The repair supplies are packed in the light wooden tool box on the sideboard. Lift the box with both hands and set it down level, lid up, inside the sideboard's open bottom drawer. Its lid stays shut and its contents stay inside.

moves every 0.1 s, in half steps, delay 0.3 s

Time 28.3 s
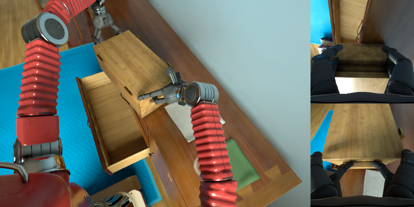C559 R507640356453567558578500563126t518403633i518596634m482532646r482467645e536617242 L440650437512598484578500563093t518555647i518446647m482433646r482568646e416585367

R498498501m500502502r500502502 Li500515497
Rm500498501r500500502 Lt500497500i500502500
Rm500495500 Li500498502
Rm500493499r500499500 Lt500515501i500469505m500524500r500474500
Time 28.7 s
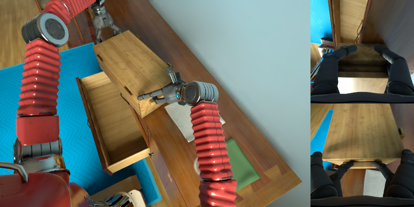C559 R507640356453568557578501563126t518403633i518596634m482536646r482468647e536616242 L440650437512598484578500563033t518533647i518485642m482436647r482565646e416585367

Rm500495499r500498499 Lt500516500i500466505m500525499r500474499
Rm500500499r500498498 Lt500517500i500467503m500525499
Rm500502500r500497498 Lt500511499i500480500r500474500
Rm500504500r500497498 L497494499i500490499m500528500r500471500
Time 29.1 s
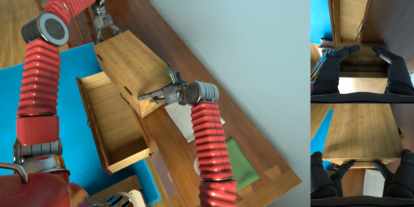C559 R507640356453568557578501563126t518403633i518596634m482532647r482468648e536616242 L440650437513598484578500563034t518533647i518483644m482436646r482565646e416585367

Rm500506501 Lt500496499i500503499m500512502r500488502
R495496503m500509501r500501500 L500494496t500495500i500504500m500507503r500492503
R494496506m500510502r500502501 L502494495t500498500i500505500m500506503r500493503
R492496506m500511502r500502502 L503494494t500503500i500505500r500493503
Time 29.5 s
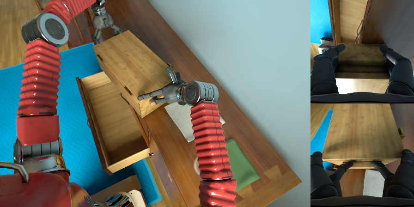C559 R507640356453567557578501563126t518403633i518596634m482530646r482466645e536616242 L440650437512598484578501563086t518551647i518450647m482435644r482565644e416585367

R497498499500500500500r500503502 L499498498500500500500t500504500m500505502r500494502
R497498499m500512501r500506502 Li500505500m500504501r500495502
Rm500509501r500506502 L499498498i500505500m500504501
Rm500501500r500506502 Li500505500m500504501r500496501
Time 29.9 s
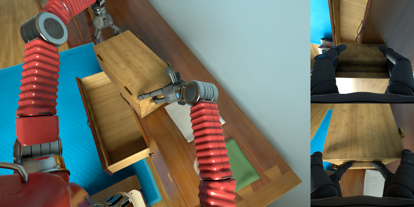C559 R507640356454568557578501562126t518403633i518596634m482531646r482465646e535616242 L440650437512598485578500563078t518548647i518454647m482435645r482567645e416584366

Rm500494499r500505501 Li500505500r500496501
Rm500491499r500504499 Li500505500
Rr500501498 Li500505500
R497498504m500496500r500497498 Li500505500
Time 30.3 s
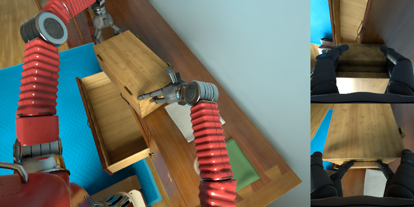C559 R507640356454568557578501563126t518403633i518596634m482542648r482468648e536616242 L440650437512598485578500563074t518550647i518460647m482434645r482567645e416584366

Rm500498500r500494498 Lt500504500i500505500
Rm500498500r500494498 Li500505500
Rm500498500r500495498 Li500505500
Rm500498500r500499500 Li500505500
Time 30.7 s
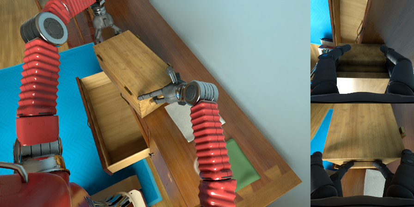C559 R507641356453568557578501563126t518403633i518596634m482534647r482468647e535616242 L440650437512598485578500563069t518550647i518466647m482434645r482567645e416584366

Rm500497500r500503501 Li500505500
Rr500504502 Li500505500
Li500505500
Rr500505501 Li500505500
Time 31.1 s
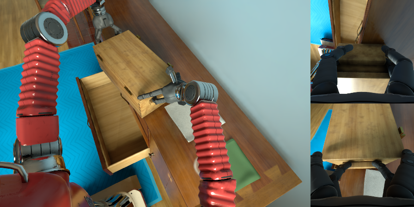C559 R507641356454568557578501562126t518403633i518596634m482533647r482463645e535616242 L440650437512598485578500563067t518554647i518471647m482434645r482567645e416584366

Rr500506501 Li500505500
Rm500501500r500508501 Li500505500
Rm500502500r500509501 Li500505500
Rr500508500 Li500505500
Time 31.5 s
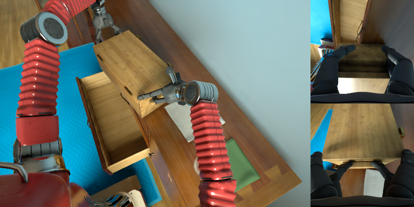C559 R507640356454568557578501563126t518403633i518596634m482531647r482465647e535616242 L440650437512598485578500563062t518554647i518477647m482434645r482567645e416584366

Rr500507499 Li500505500
Rr500503498 Li500505500
Rr500498498 Li500505500
Rr500494498 Li500505500
